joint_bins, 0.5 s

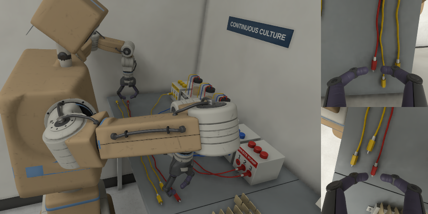R joints 111 31 -115 121 -69 6 158, 337 -222 34, 0 0 -100, 94 34 0, 25, tips 0 -21 130, 0 20 130. L joints 120 71 -127 94 -78 7 109, 340 521 28, 0 0 -100, -100 3 0, 25, tips 0 21 130, 0 -20 130. Torso joints 424. Base. Camera 48 -714 635, 34 82 -46, 94 -35 7

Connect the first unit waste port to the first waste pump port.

109 123 123 119 134 111 139 50 128 128 128 128 128 128 110 127 126 125 146 123 128 49 128 128 128 128 128 128 128 128 128 128
